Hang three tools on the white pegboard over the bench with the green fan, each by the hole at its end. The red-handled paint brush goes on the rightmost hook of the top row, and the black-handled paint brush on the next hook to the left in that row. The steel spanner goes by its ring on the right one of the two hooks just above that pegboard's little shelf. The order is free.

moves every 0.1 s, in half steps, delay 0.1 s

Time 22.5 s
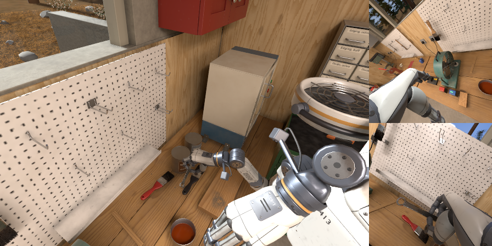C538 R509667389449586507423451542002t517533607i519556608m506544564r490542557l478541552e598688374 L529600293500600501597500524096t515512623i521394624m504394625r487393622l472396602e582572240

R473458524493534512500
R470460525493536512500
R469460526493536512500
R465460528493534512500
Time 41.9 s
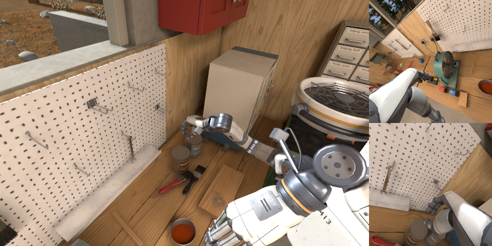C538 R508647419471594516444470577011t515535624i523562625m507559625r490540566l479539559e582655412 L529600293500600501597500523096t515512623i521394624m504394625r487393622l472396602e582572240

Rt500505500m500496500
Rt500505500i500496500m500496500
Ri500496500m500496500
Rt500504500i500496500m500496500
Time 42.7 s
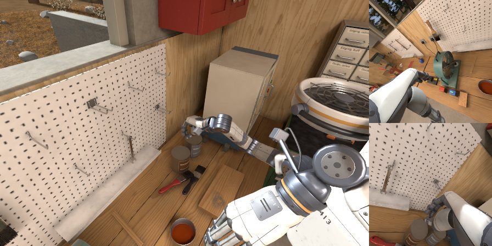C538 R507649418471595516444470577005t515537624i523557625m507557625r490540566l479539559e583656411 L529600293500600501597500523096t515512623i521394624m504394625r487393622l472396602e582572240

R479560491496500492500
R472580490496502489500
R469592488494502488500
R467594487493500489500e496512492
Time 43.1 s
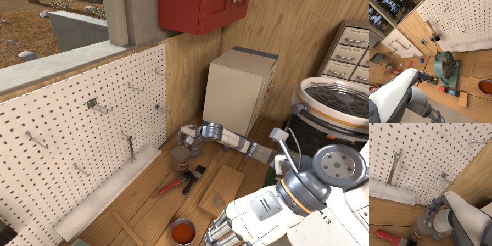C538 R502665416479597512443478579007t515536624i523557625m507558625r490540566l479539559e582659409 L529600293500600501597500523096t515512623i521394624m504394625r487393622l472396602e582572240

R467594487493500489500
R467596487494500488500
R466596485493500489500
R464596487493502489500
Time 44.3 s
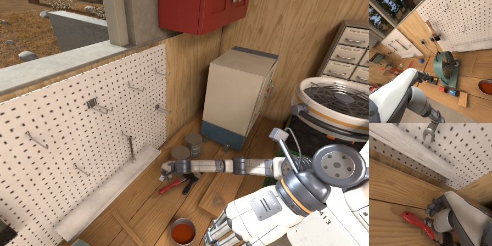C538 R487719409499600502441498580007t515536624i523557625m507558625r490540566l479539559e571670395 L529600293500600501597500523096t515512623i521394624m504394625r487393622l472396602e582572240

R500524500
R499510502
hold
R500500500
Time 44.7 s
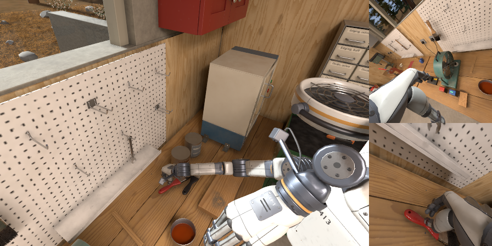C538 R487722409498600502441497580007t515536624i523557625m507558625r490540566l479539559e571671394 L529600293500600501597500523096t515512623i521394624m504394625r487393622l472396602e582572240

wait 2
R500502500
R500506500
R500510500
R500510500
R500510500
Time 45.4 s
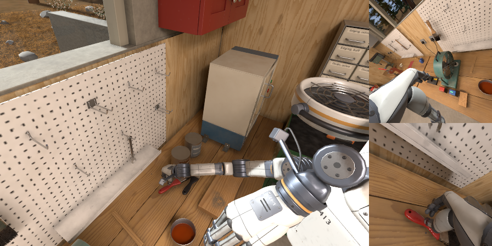C538 R487724409498600502441497580007t515536624i523557625m507558625r490540566l479539559e571671393 L529600293500600501597500523096t515512623i521394624m504394625r487393622l472396602e582572240

R501510498
R500508497
R500510500
R499510502
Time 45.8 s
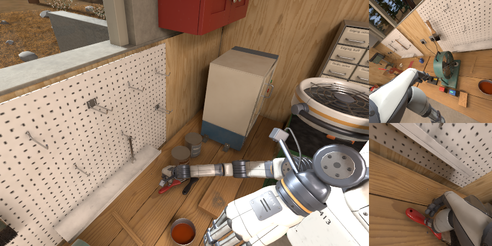C538 R487726409498600502441498580007t515536624i523557625m507558625r490540566l479539559e571672392 L529600293500600501597500523096t515512623i521394624m504394625r487393622l472396602e582572240

R500510500
R500510500
R500510500
R500510500
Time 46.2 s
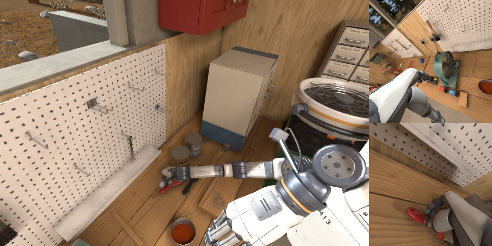C538 R487728409498600502441497580007t515536624i523557625m507558625r490540566l479539559e571672392 L529600293500600501597500523096t515512623i521394624m504394625r487393622l472396602e582572240

R500510500
R500512500
R500512500
R500512500
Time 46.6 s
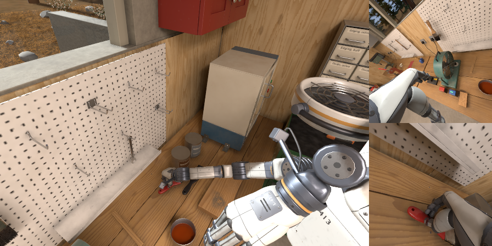C538 R487730409498600502441497580007t515536624i523557625m507558625r490540566l479539559e570673391 L529599293500600501597500523096t515512623i521394624m504394625r487393622l472396602e582572240

R500500500
hold
Rt500501500
hold
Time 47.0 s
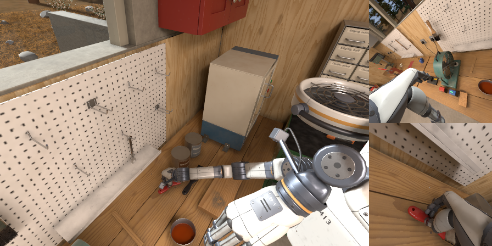C538 R486730409498600502441498580007t515536624i523557625m507558625r490540566l479539559e570673391 L529600293500600501597500523096t515512623i521394624m504394625r487393622l472396602e582572240

hold
hold
hold
R500504500
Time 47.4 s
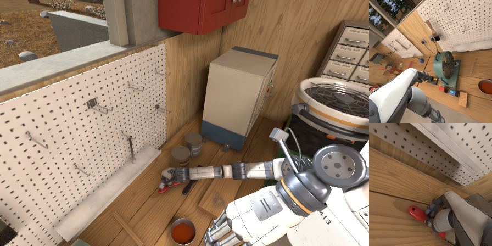C538 R487730409498600502441497580006t515537624i523557625m507558625r490540566l479539559e570673391 L529600293500600501597500523096t515512623i521394624m504394625r487393622l472396602e582572240

Rt501500500
R497504498
R491506493
R481506485t501500500
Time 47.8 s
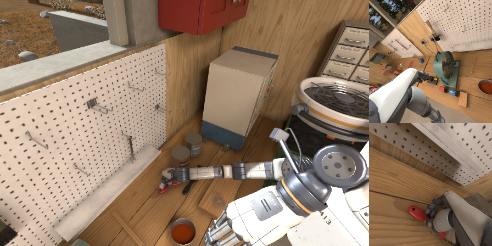C538 R486730409498600502441497580006t515536624i523557625m507558625r490540566l479539559e569673390 L529599293500600501597500523096t515512623i521394624m504394625r487393622l472396602e582572240

R473506479
R470506476t501499500
R467506474
R464504474m499499500
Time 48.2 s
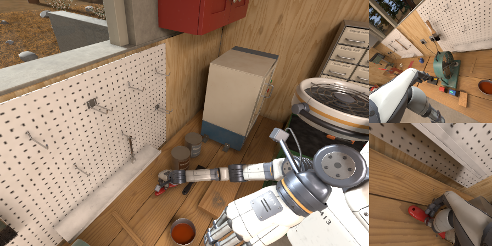C538 R481730405498600502441497580007t515536624i523557625m507558625r490540566l479539559e563672385 L529600293500600501597500523096t515512623i521394624m504394625r487393622l472396602e582572240

R466504473
R470504476
R475504480t501501500
R483504486
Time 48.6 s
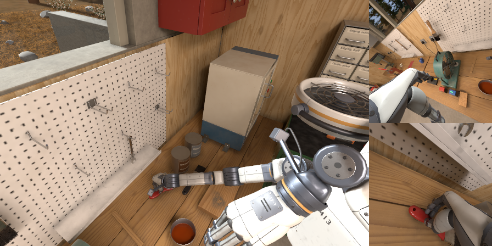C538 R474730400498600502441497580007t515535624i523557625m506557625r490540566l479539559e557671380 L529599293499600501597500523096t515512623i521394624m504394625r487393622l472396602e582572240

R489506491m501500501
hold
hold
Rt502502500
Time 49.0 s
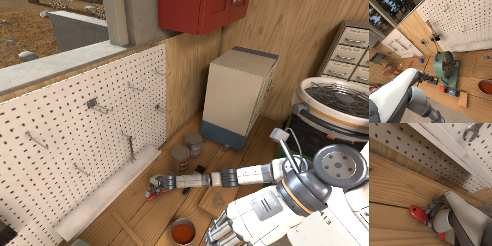C538 R472730399498600502441497580008t514535624i523557625m507558626r490540566l479539559e555670378 L529599293499600501597500523096t515512623i521394624m504394625r487393622l472396602e582572240

Rm500499500
R500500500t502492500i500510500m500510500
R500496500500500497500t502476499i500522500m500525499
R503490505501502496500t502465498i500528500m500531498
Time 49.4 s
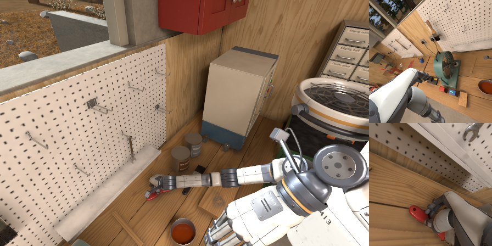C538 R472730399499600502441498580016t516532625i524563625m507563626r490540566l479539559e555670378 L529600293500600501597500523096t515512623i521394624m504394625r487393622l472396602e582572240

R514484511500500497500t499476499m500520499
R525486520t498490500
R536492529500500500500t499500501m500501501
R542496534t499502500
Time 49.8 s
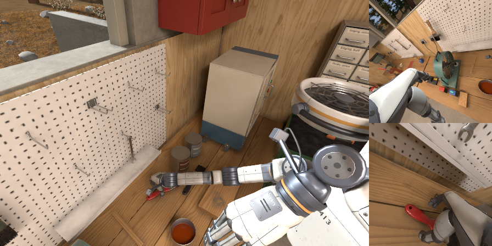C538 R476728402500600502441499580069t515504624i524587625m507588625r490540566l479539559e560671383 L529599293500600501597500523096t515512623i521394624m504394625r487393622l472396602e582572240

R545496533t500502500
R543496532
R543496532
R539498528
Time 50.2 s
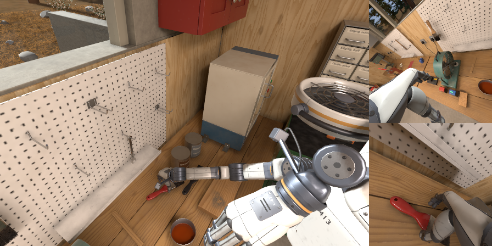C538 R486727409500600502441498581067t515506624i524587625m507588626r490540566l479539559e570673391 L529600293500600501597500523096t515512623i521394624m504394625r487393622l472396602e582572240

R526498518
R514498511
R506500505
hold
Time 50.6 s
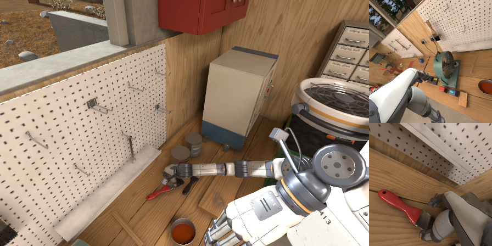C538 R491726413500600502441498581067t515506624i524587625m507588626r490540566l479539559e574672394 L529600293500600501597500523096t515512623i521394624m504394625r487393622l472396602e582572240

hold
hold
R498504499
R500508497500502500500
R500512497
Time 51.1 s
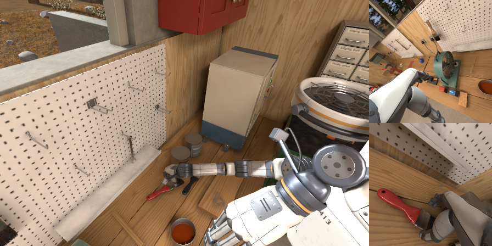C538 R491727413500600502441499581067t515506624i524587625m507588626r490540566l479539559e574673393 L529600293500600501597500523096t515512623i521394624m504394625r487393622l472396602e582572240

R500512497500502503500
R500510497
R501510498
R501512498
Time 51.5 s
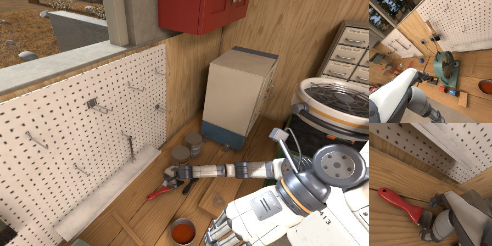C538 R491730412499600502442498581067t515506624i524587625m507588626r490540566l479539559e574674392 L529600293500600501597500523096t515512623i521394624m504394625r487393622l472396602e582572240

R501512498
R498512499
R500510500
R500510500
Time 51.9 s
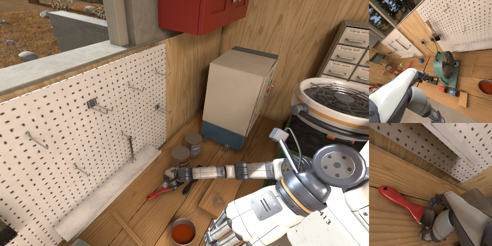C538 R491732412499600502442498581067t515506624i524587625m507588626r490540566l479539559e574674392 L529600293500600501597500523096t515512623i521394624m504394625r487393622l472396602e582572240

R500512500
R500512500
R500512500
R500500500
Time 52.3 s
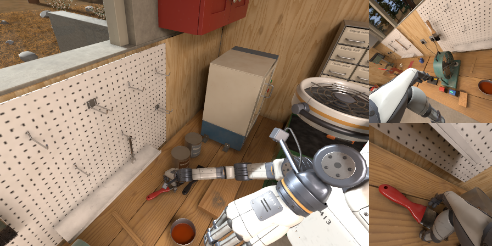C538 R491733412499600502442498581068t514505624i524587625m507588625r490540566l479539559e573674391 L529599293499600501597500523096t515512623i521394624m504394625r487393622l472396602e582572240

hold
R502500501m500499500
hold
hold
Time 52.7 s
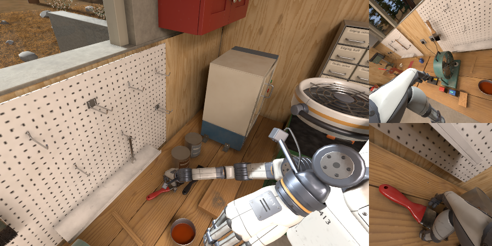C538 R491733412499600502442498581066t515506624i524587625m507588626r490540566l479539559e573674391 L529600293500600501597500524096t515512623i521394624m504394625r487393622l472396602e582572240

hold
Rt500505500i500495500m500495500
hold
Rt500505500i500495500m500495500
Rt500505500i500495500m500495500
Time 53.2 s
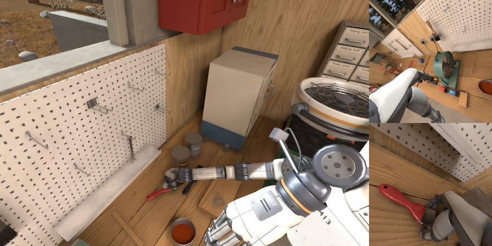C538 R491733412499600502442498581058t515510624i524582625m507583626r490540566l479539559e573674391 L529600293500600501597500523096t515512623i521394624m504394625r487393622l472396602e582572240

Ri500495500m500495500
Rt500504500i500495500m500495500
Rt500504500i500495500m500494500
Rt500504500i500495500m500494500
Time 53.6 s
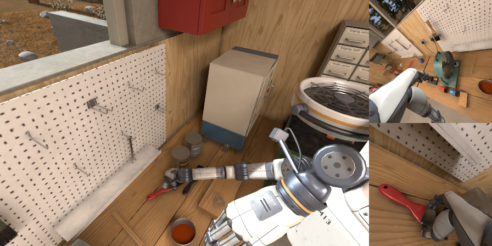C538 R491733412499600502442498581049t515513624i524577625m507577626r490540566l479539559e573674391 L529600293500600501597500523096t515512623i521394624m504394625r487393622l472396602e582572240

Rt500501500i500499500m500499499
Rt501513498i500495499m500495498r500500499l500501499
Rt501526495i499490498m499490496r500500497l501500498
Rt502533492i499486497m499485495l501500497
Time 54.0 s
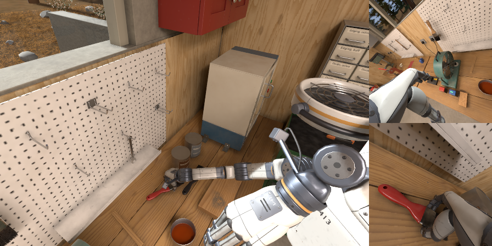C538 R491733412499600502442498581046t515515624i524576625m507576625r490540565l479539558e573674391 L529600293500600501597500523096t515512623i521394624m504394625r487393622l472396602e582572240

Ri498485497r500500497l501500497
Rt503532492i498483496m500483495r500500497
Rr500500497l500500498
Ri499483497r500500497l500500498
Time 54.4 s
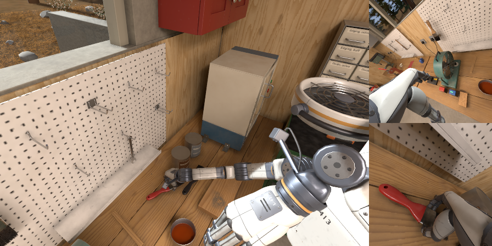C538 R491733412499600502442498581045t515515624i523575625m507575625r490540561l479539555e573674391 L529600293500600501597500523096t515512623i521394624m504394625r487393622l472396602e582572240

hold
R500498500i499484497r500501497l500501498
R500492500
R500482500
R504472498m499484495r500501499l500501499
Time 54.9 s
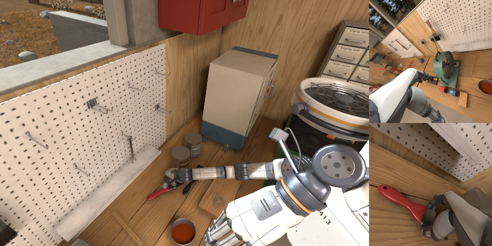C538 R491732412499600502442498581045t515515624i524575625m507575625r490541557l478540552e574674392 L529600293500600501597500523096t515512623i521394624m504394625r487393622l472396602e582572240

R512466492
R527464483
R540464476t503533492r500501499l500501499
R548466472
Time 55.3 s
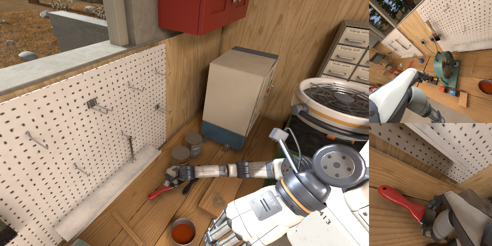C538 R496724408499600502442498581045t515515624i524575625m507575625r490542557l478541551e579674395 L529600293500600501597500523096t515512623i521394624m504394625r487393622l472396602e582572240

R545472472
R532482479
R519490489
hold
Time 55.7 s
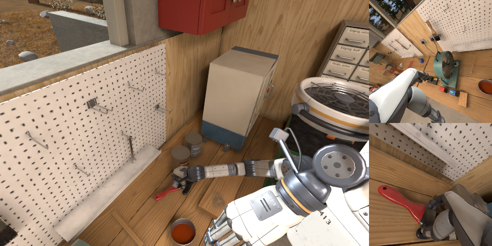C538 R503720404499600502442497581045t515515624i524575625m507575625r490542556l478542551e586674397 L529600293500600501597500523096t515512623i521394624m504394625r487393622l472396602e582572240

hold
hold
hold
R502490504
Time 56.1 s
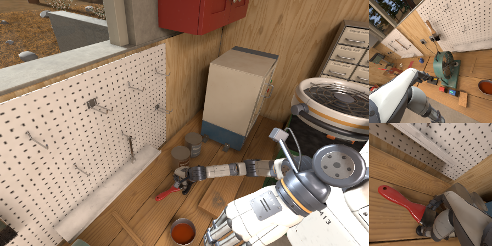C538 R504720404499600502442498581045t515515624i524575625m507575625r490542556l478542551e586674397 L529600293500600501597500523096t515512623i521394624m504394625r487393622l472396602e582572240

R504476511500502503500
R509456520503502505500
R515438530504502508500
R519422541505502509500e525470536
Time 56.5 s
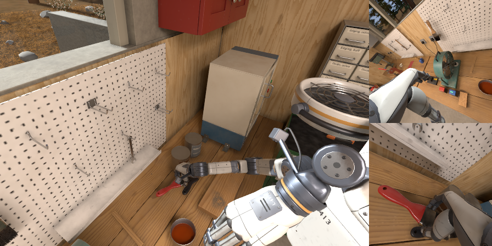C538 R505711408495600504443494582045t515515624i524575625m507575625r490542556l478542551e589672400 L529600293500600501597500523096t515512623i521394624m504394625r487393622l472396602e582572240

R521414545505502509500
R521406547505502509500
R522406546505502509500
R522408546505502509500
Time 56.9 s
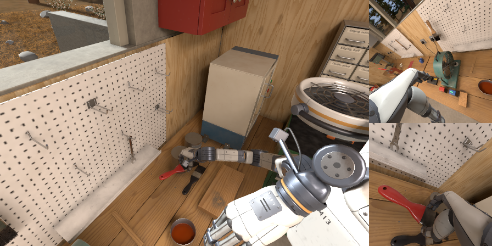C538 R510691418488599508445487583045t515515624i524575625m507575625r490542556l478542551e594666406 L529600293500600501597500523096t515512623i521394624m504394625r487393622l472396602e582572240

R522408546505502509500
R521408545505502509500
R521408545507504511500e504480514
R521408547506504512500e502478514
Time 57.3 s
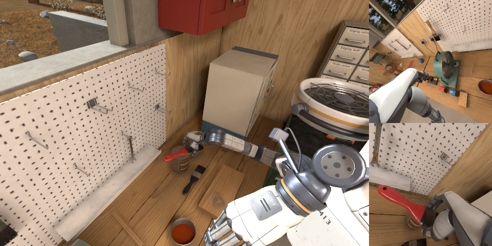C538 R514671428481597512448479583045t515515624i524575625m507575625r490542556l478542551e596662409 L529600293500600501597500523096t515512623i521394624m504394625r487393622l472396602e582572240

R521408547505502509500
R522406546505502509500
R521408545507502511500
R521410545507502511500
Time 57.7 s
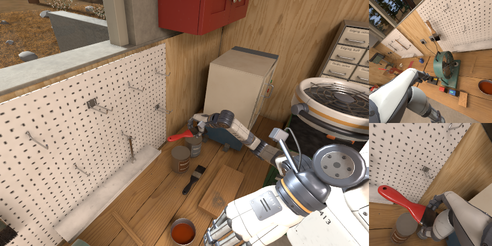C538 R518651438474595517451472583045t515515624i524575625m507575625r490542556l478542551e594658412 L529600293500600501597500523096t515512623i521394624m504394625r487393622l472396602e582572240

R521406547506504512500
R521408547504504511500
R521410545505502509500
R521406545507502511500e485452519
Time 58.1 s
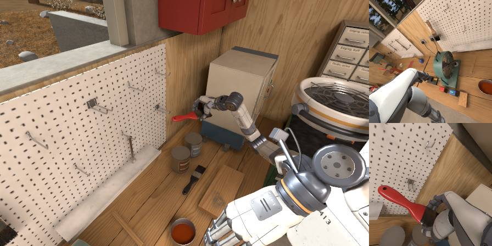C538 R523631449467592521455465582045t515515624i524575625m507575625r490542556l478542551e589650415 L529600293500600501597500523096t515512623i521394624m504394625r487393622l472396602e582572240

R522408546507504511500t504533491i498484496m499485496r499501500
R521406547507504511500
R521410545507502511500
R521408545506502512500
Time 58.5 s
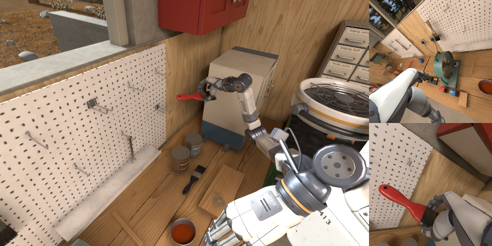C538 R527610459460588526460458581045t516515624i524575625m506575625r490543556l478542551e585639419 L529600293500600501597500523096t515512623i521394624m504394625r487393622l472396602e582572240

R519412546506502512500
R509426543505504509500
R497442542505504507500
R481466536
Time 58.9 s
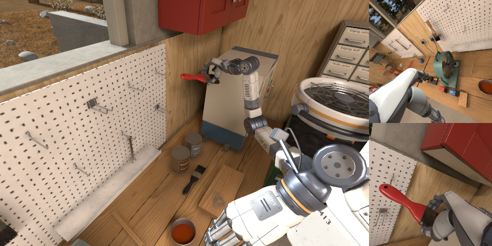C538 R529594468455584529464453581045t516515624i524575625m506575625r490543556l478542551e582627420 L529600293500600501597500523096t515512623i521394624m504394625r487393622l472396602e582572240

R468488531503500502500
R463500527
R464504522
R475504516
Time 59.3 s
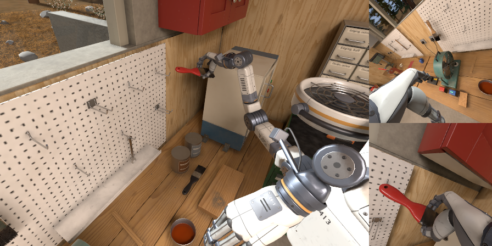C538 R522593475454584530464452580045t516515624i524575625m506575625r490543556l478542551e581622419 L529600293500600501597500523096t515512623i521394624m504394625r487393622l472396602e582572240

R484502510
hold
hold
hold
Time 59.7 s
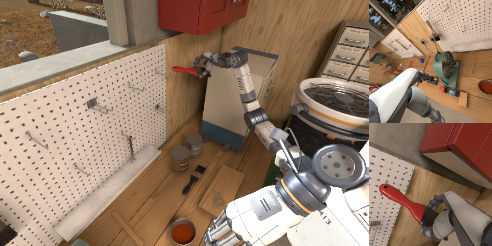C538 R519593476454584530465452580045t516515624i524575625m506575625r490543556l478542551e581621419 L529600293500600501597500523096t515512623i521394624m504394625r487393622l472396602e582572240

R494502501
R489504501499500502500
R483506502499498502500t502532492
R482508503
R485510503502498501500
